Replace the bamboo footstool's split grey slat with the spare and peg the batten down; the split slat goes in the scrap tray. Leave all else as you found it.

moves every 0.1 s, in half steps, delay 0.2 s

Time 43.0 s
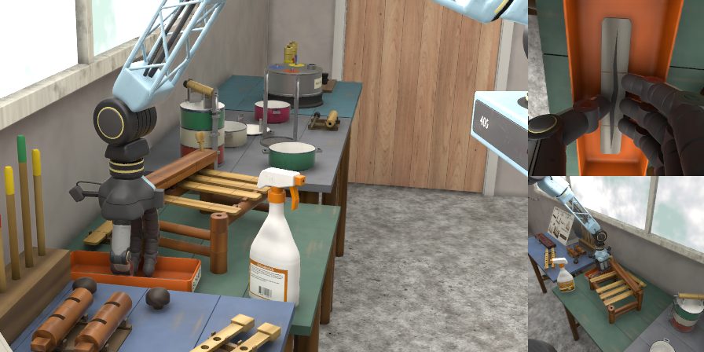C518 R442661594500600500513500599013t500480675i530517678m500516677r470517678e508502565

Rt500498501i500503501m500505501
hold
Rt500497501m500504501r500503500
hold
Rm500504501
R500484500t500496501r500503501
R500458500i500503500
R491426496502494504500t500493501i500505500m500506501r500505501
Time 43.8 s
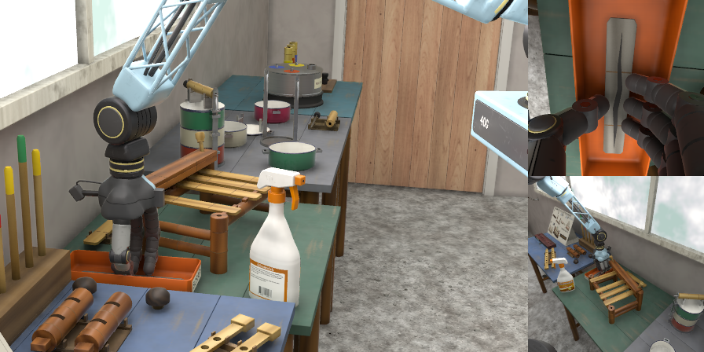C518 R442660594500600500513500599018t500479676i530520678m500520678r470520678e509501565

R478404487507484510500t500496500m500503500r500504500
R465394477511476515500i500502500
R456392472513470519500r500501500
R457396474515470520500
R458400480515468520500m500499500
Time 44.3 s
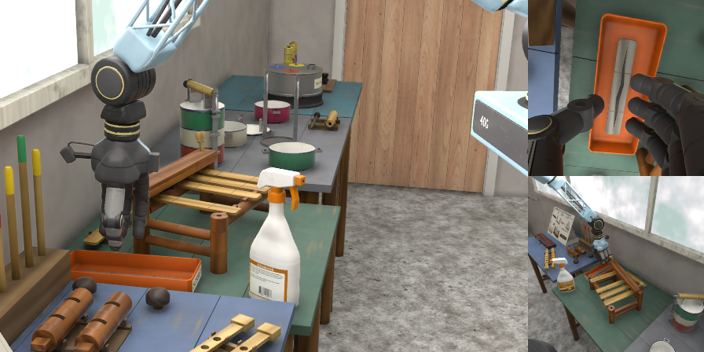C518 R436638590490599506499494600028t500474676i530524678m500525679r470524678e518485559

R466408493515468520500
R473416510514468522500
R487428535515470520500
R501436557517470522500
R513452575516470519500
